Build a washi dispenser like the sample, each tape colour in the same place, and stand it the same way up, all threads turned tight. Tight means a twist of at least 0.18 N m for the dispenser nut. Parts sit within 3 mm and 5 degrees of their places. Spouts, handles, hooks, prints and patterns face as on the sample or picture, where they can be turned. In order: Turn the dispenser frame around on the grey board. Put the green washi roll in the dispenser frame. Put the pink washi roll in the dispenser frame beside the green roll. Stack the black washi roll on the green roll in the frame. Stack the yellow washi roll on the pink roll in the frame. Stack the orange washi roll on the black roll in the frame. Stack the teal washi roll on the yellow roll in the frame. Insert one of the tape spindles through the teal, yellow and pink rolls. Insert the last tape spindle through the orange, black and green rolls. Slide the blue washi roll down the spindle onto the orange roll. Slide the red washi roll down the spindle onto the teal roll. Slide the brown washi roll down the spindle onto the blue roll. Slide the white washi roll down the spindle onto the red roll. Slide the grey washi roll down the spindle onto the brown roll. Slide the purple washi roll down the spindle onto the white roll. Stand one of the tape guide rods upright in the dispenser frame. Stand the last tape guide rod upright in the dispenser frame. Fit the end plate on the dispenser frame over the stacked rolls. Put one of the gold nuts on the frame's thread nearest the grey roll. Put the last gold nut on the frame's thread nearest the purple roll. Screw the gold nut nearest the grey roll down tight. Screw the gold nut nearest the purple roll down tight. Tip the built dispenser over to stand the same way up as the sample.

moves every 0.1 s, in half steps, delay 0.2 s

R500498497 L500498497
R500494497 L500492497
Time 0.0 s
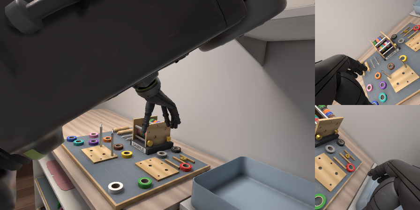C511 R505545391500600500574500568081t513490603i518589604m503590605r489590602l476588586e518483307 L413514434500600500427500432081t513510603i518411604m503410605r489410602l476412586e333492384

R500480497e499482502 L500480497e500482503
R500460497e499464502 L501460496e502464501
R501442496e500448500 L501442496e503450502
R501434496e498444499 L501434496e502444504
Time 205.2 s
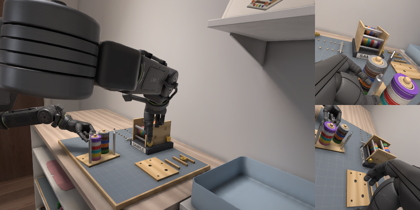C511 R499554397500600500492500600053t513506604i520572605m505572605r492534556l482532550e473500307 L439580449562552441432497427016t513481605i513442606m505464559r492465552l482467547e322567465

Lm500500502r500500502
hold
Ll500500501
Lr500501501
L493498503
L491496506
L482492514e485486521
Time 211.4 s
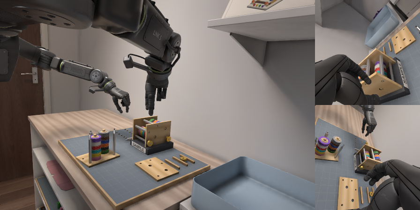C511 R499534397500600500492500600053t513506604i520572605m505572605r492534556l482532550e472480307 L468560489531595509419521554012t513478605i513443605m505464562r491466556l482468550e366506508

L528608530540530497500
L528604530537528497500
L521586522531524498500
L513562517524516498500
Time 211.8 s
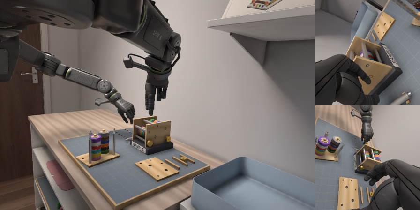C511 R499534397500600500492500600053t513506604i520572605m505572605r492534556l482532550e472480307 L473577494535591523430509570012t513478605i513443605m505464562r491466556l482468550e374514501

L506536509516510499500
hold
hold
hold
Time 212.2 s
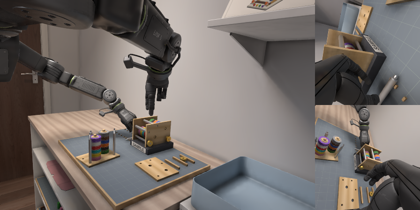C511 R499534397500600500492500600053t513506604i520572605m505572605r492534556l482532550e472480307 L476587497538587531437501577012t513478605i513443605m505464562r491466556l482468550e378519496

hold
hold
L497508500
L497518500
L496532502
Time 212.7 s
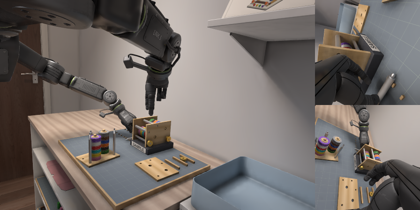C511 R499534397500600500492500600053t513506604i520572605m505572605r492534556l482532550e472480307 L476587497538587531437500578012t513478605i513443605m505464562r491466556l482468550e378519496

L497538500
L496536499
L497524500
hold
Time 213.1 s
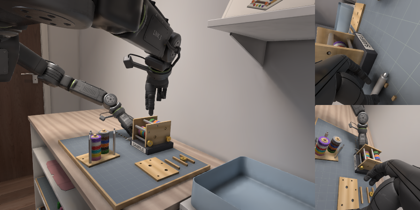C511 R499534397500600500492500600053t513506604i520572605m505572605r492534556l482532550e472480307 L476593498538587531437500578012t513478605i513443605m505464562r491466556l482468550e380522492

L497504500
hold
hold
hold
